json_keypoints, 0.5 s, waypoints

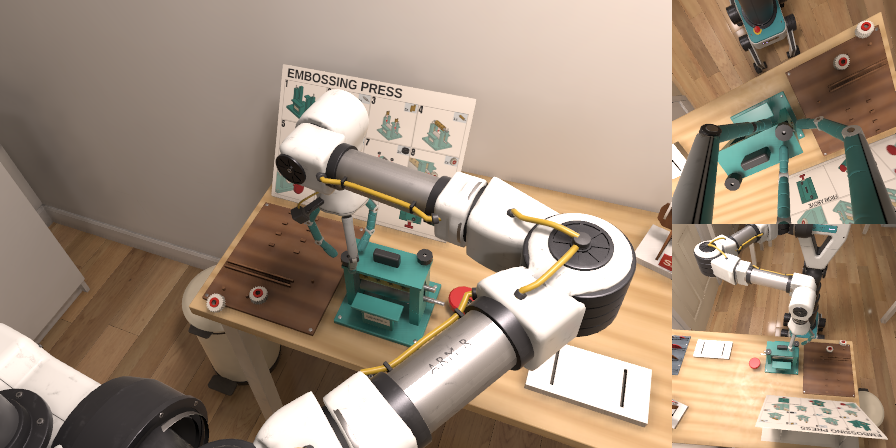R 499 -45 153, 0 0 -100, 77 63 0, 42, tips 0 -28 199, 24 14 199, -24 13 199. Base. Camera -16 -380 936, 55 37 -75, 47 -88 -9
{"arm": {"points": [499.5, -45.3, 272.8, 475.0, -64.6, 152.8, 523.3, -25.2, 152.8], "thumb": [0.0, -27.8, 199.0], "index": [23.7, 13.8, 199.2], "middle": [-24.0, 13.5, 199.4]}, "base": [0.0, 0.0, 0.000]}

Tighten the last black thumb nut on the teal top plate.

{"arm": {"points": [499.8, -44.3, 274.2, 512.4, -72.4, 154.0, 485.8, -15.9, 154.3], "thumb": [0.0, -27.9, 198.9], "index": [22.9, 13.1, 199.2], "middle": [-24.2, 13.5, 199.3]}, "base": [-0.4, -0.8, 0.000]}
